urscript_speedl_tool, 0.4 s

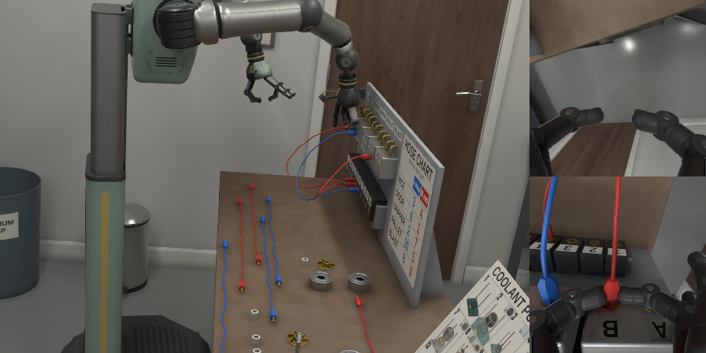R 335 598 2171, 17 98 7, -23 -3 97, 9, tips 0 -19 129, 23 77 145, 0 7 128, -23 78 145. L 55 581 2367, 30 95 -9, -90 31 30, 26, tips 0 23 129, 23 -101 130, 0 -21 130, -23 -100 132. Base. Camera 818, 3 34 94, 100 -9 0

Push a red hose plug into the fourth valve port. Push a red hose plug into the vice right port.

speedl(in_tool([0.006, 0.001, -0.001, 0.00, 0.00, 0.00]), a=5) # right
rq_move(255) # right
set_thumb([0.000, 0.000, 0.000]) # right
set_index([0.000, 0.000, 0.000]) # right
set_middle([0.000, 0.000, 0.000]) # right
set_ring([0.000, 0.000, 0.000]) # right
speedl(in_tool([0.000, 0.000, 0.000, 0.00, 0.00, 0.00]), a=5) # left
rq_move(203) # left
set_thumb([0.000, 0.000, 0.000]) # left
set_index([0.000, 0.000, 0.000]) # left
set_middle([0.000, 0.000, 0.000]) # left
set_ring([0.000, 0.000, 0.000]) # left
set_base([0.000, 0.000, 0.000])
